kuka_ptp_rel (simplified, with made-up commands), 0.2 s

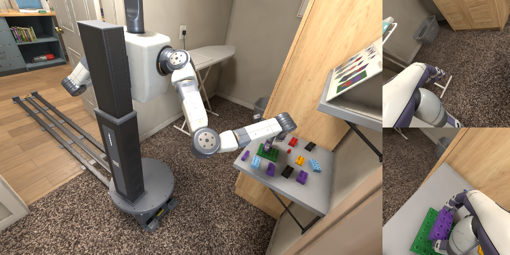R joints -47 40 68 97 83 -72 -40, 235 -656 44, 1 0 -100, 100 0 1, 57, tips 15 11 124, 23 83 125, 6 83 125, -10 41 57, -21 40 52. L joints -31 33 22 134 59 -74 -31, 319 300 -10, 0 0 -100, -77 64 0, 96, tips 15 12 123, 21 -106 124, 4 -106 125, -13 -107 122, -28 -104 102. Torso joints 639. Camera -552 -631 610, 71 37 -60, 53 -85 10

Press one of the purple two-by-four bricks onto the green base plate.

R: PTP_REL {A1 -0.23, A2 -0.73, A3 0.30, A4 -0.15, A5 0.58, A6 -0.25, A7 -1.69}
R: GRIP(42.5)
R: SET_thumb({thumb_x -0.2, thumb_y 1.0, thumb_z -0.5})
R: SET_ring({ring_x -0.4, ring_y 0.8, ring_z -1.0})
L: PTP_REL {A1 -0.12, A2 -0.03, A3 0.12, A4 0.04, A5 0.08, A6 0.04, A7 -0.09}
